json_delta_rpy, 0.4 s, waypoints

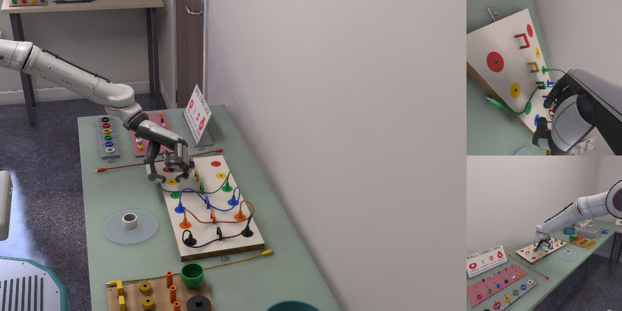R 676 -204 68, -6 -66 -75, 99 -11 1, 11, tips 25 43 154, 25 90 157, 9 61 105, -14 57 93, -31 56 84. Base. Camera 449 -1514 1002, 26 81 -53, 96 -28 4

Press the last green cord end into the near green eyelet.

{"arm": {"position": {"x": -2.1, "y": 2.6, "z": 3.3}, "rotation": {"roll": 3.5, "pitch": 0.6, "yaw": -2.5}, "thumb": {"thumb_x": 0.1, "thumb_y": -0.8, "thumb_z": 0.1}, "index": {"index_x": 0.2, "index_y": -0.3, "index_z": -0.5}, "middle": {"middle_x": -0.8, "middle_y": 0.0, "middle_z": 0.1}, "ring": {"ring_x": 0.0, "ring_y": -0.1, "ring_z": -0.5}, "little": {"little_x": 0.3, "little_y": 0.0, "little_z": 0.1}}, "base": {"forward": 0.1, "left": 0.0, "turn_left": 0.0}}
